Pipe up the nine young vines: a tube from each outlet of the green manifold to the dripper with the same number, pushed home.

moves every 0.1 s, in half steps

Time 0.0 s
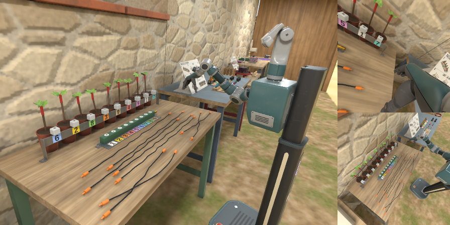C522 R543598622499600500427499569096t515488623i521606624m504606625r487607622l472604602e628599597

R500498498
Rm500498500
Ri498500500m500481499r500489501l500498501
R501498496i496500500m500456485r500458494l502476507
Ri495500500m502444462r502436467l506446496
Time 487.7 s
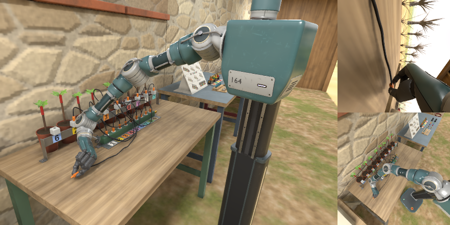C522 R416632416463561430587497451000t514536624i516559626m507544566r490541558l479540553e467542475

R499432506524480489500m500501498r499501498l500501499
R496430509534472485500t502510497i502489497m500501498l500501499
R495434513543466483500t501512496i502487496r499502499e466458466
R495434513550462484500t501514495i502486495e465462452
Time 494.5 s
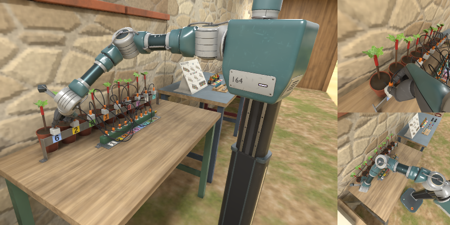C522 R379602458445583500499499600000t518538624i516558626m507545563r489543556l478542551e458514473

hold
hold
R501500494t500528487i506469484m500500501l500499500
R501498494500498498500t498514494i503483492m499499505r500499504l501498502
R501496496499498496500t497498499i500499498m499499510r501498508l501498506
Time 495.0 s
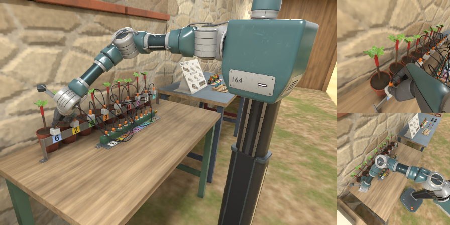C522 R379602457446584500498499600000t518538624i516559626m506544565r490542558l478541552e458514474

R501494496498500492500t497491500i499505499m499500507r500498506l501498507
R497486496498500482500t497490501i499505500m500500503
R496478499499500467500i499504500m500500502r500500502l500499504
R493472504501500455500t500497501i500502500m500500502r500500502l500500502
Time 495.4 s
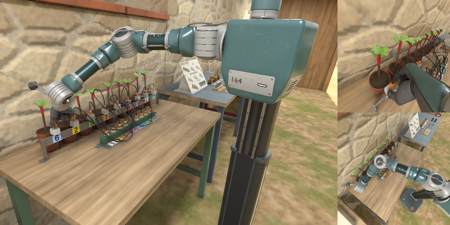C522 R378599457461592499498500600011t515528625i515565626m506544572r490541564l478539559e457513472

R491472504502500449500
R493476504502500451500t500501500m500500502r500500502
R494484501501500457500
R500490502499500474500
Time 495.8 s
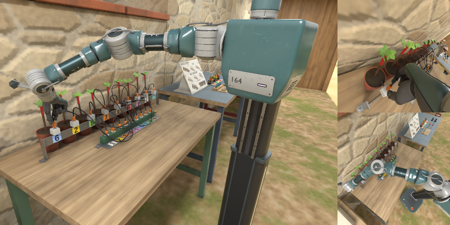C522 R377596457493600500499500600011t515529625i515566626m506544574r490541566l478539560e453514462

R504496501i500499500
hold
hold
hold
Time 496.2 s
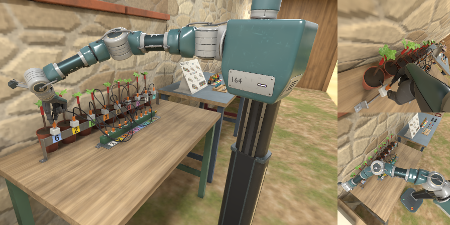C522 R377596458495600499499501600010t515529625i515565626m506544574r490541566l478539560e453514461

hold
R500498500t500506500i500495500
hold
R500498500t500506500i500494500
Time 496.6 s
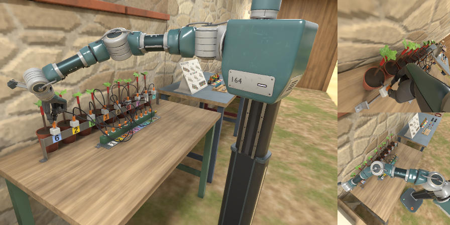C522 R377596458495600499499501600005t515533625i515562626m506544574r490541566l478539560e453515460

R502498500502498500500t500506500i501494500
Rt500505500i501494500
Rt500506500i501494500
R504500501t500506499i501494499
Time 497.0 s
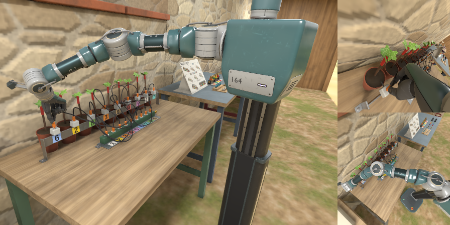C522 R376596458495600500498500600000t515538625i516556626m506544574r490541566l478539560e453515460

R504502501t500507499i501493499
R504508501t500508499i501493498
R504514499t500507498i501494498
R504514499500500500500t501512496i502490496m500500498r500500498l501500498
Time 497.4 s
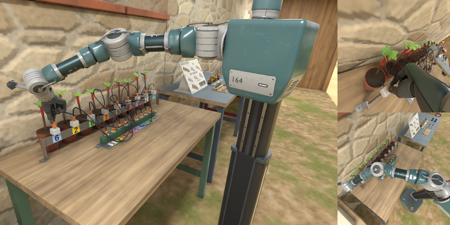C522 R376596458494600500498500600000t515540625i516556626m506544574r490541566l478539560e453515459

R504514501m500500497r500500497
Rl501500497
Rm500500497r500500497
R506512501i501488497m500500497r500500497l500500498
R508514498
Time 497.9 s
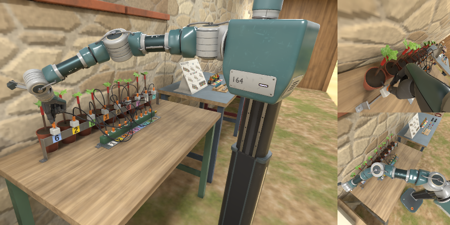C522 R376596458494600500498500600000t515540625i517556626m506544570r490541562l479539556e453516458

R510518498m500500498r500501498l500501498
R510522498
R510526498
R508528498
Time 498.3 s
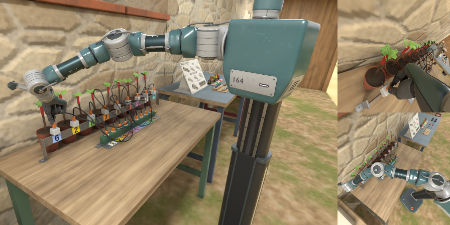C522 R377597457494600500498500600000t515538625i516553626m506544568r490541560l479540555e453516458

R508528498
R506528499
R506526499
R506512501
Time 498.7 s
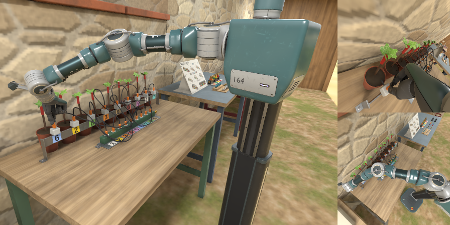C522 R377597457493600500498500600000t515538625i516553626m506544568r490541560l479540555e453516458

R506498501
R504498501
Rm500500499
hold
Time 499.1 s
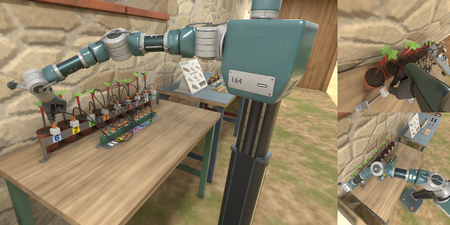C522 R377596458494600500498500600000t515538626i516553626m506544568r490541560l479540555e453515460

R508500498
hold
R506506501
R506510499t501514496i502489496m500500499r500501499l500500499
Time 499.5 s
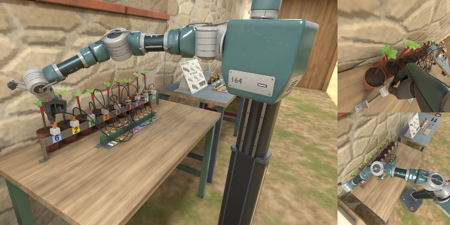C522 R377596457494600500498500600000t515538626i516553626m506544567r490541560l479540555e453515460

R506514499t501513497i502490497r500501498
R506518499r500500499
hold
Rt500512496m500500501
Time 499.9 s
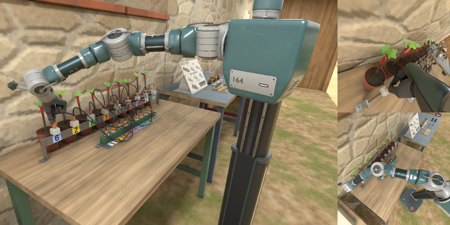C522 R377597457494600500498500600000t516539626i517555626m506544566r490542559l478540554e453516459

hold
hold
R506518501
R506522501
R507524503
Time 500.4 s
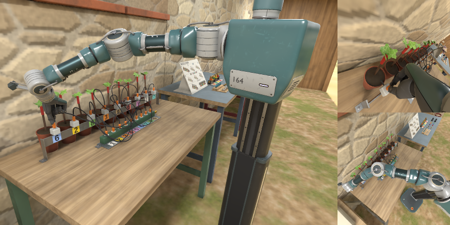C522 R377597457494600500498500600000t516539626i517554626m506544567r490542559l478540554e453516459

R507528503
R506530501
R506530501
hold
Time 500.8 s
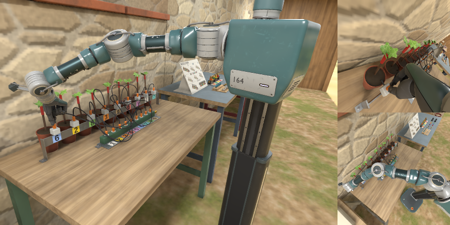C522 R377598458494600500498500600000t515538626i517554626m506544567r490542559l478540554e453516458

R506524499
hold
hold
R506514499
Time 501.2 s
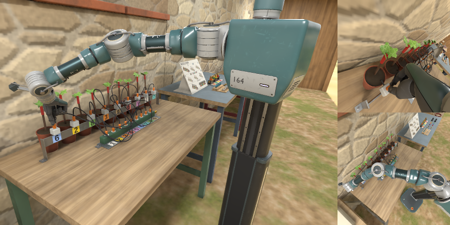C522 R377598458494600500498500600000t515538626i517554626m506544567r490542559l478540554e453517459

R506506499e500494498
R504498501
R506490501
R506492501
